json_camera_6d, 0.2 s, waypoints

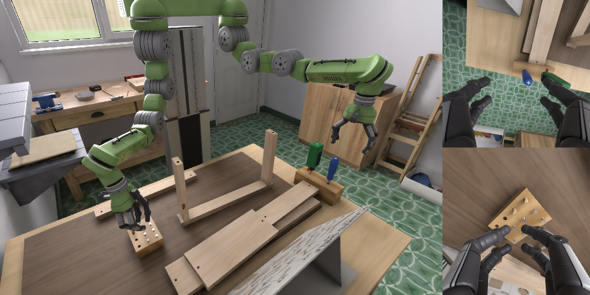R -268 249 749, 26 85 46, 14 -51 85, 17, tips 18 -17 147, 18 16 146, -18 16 146, -18 -16 146. L 463 -16 813, 2 86 51, -73 -34 59, 89, tips 18 52 147, 18 -52 147, -18 -52 147, -18 52 147. Base. Camera 700, -1 -86 -52
{"right": {"position": [-0.268, 0.249, 0.749], "rotation": [-0.956, 0.157, 0.249, 0.139, -0.507, 0.851], "gripper": 0.017, "thumb": [0.018, -0.017, 0.147], "index": [0.018, 0.016, 0.146], "middle": [-0.018, 0.016, 0.146], "ring": [-0.018, -0.016, 0.146]}, "left": {"position": [0.463, -0.016, 0.813], "rotation": [-0.686, 0.384, -0.618, -0.727, -0.344, 0.594], "gripper": 0.089, "thumb": [0.018, 0.052, 0.147], "index": [0.018, -0.052, 0.147], "middle": [-0.018, -0.052, 0.147], "ring": [-0.018, 0.052, 0.147]}, "base": [0.000, 0.000, 0.000]}

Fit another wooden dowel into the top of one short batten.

{"right": {"position": [-0.285, 0.261, 0.756], "rotation": [-0.944, 0.157, 0.290, 0.173, -0.514, 0.840], "gripper": 0.017, "thumb": [0.018, -0.016, 0.146], "index": [0.018, 0.016, 0.146], "middle": [-0.018, 0.016, 0.146], "ring": [-0.018, -0.017, 0.146]}, "left": {"position": [0.464, -0.015, 0.813], "rotation": [-0.686, 0.384, -0.618, -0.727, -0.344, 0.594], "gripper": 0.089, "thumb": [0.018, 0.053, 0.147], "index": [0.018, -0.052, 0.147], "middle": [-0.018, -0.052, 0.147], "ring": [-0.018, 0.053, 0.147]}, "base": [0.000, 0.000, 0.000]}
